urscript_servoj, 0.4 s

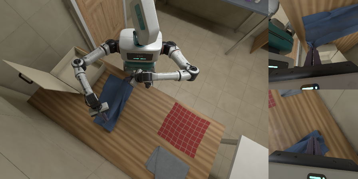R joints 106 43 -96 78 96 -73 10, 636 -236 168, 38 18 -91, 43 -90 0, 2. L joints 110 23 -87 103 -46 63 141, 313 -98 232, -28 -58 -77, 90 -44 0, 4. Torso joints 269. Base. Camera 714 0 1119, -33 -3 -94, -6 100 -1
servoj([1.8514, 0.7425, -1.6675, 1.3527, 1.6736, -1.2772, 0.1763]) # right
rq_move(251) # right
servoj([1.9187, 0.3991, -1.5246, 1.8056, -0.8010, 1.0993, 2.4692]) # left
rq_move(248) # left
set_torso([0.269])
set_base([0.000, 0.000, 0.0000])

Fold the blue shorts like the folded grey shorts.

servoj([1.8595, 0.7250, -1.6614, 1.3345, 1.6771, -1.2900, 0.1771]) # right
rq_move(253) # right
servoj([1.9273, 0.4156, -1.5099, 1.7915, -0.7822, 1.1316, 2.4578]) # left
rq_move(254) # left
set_base([0.000, 0.000, -0.0001])
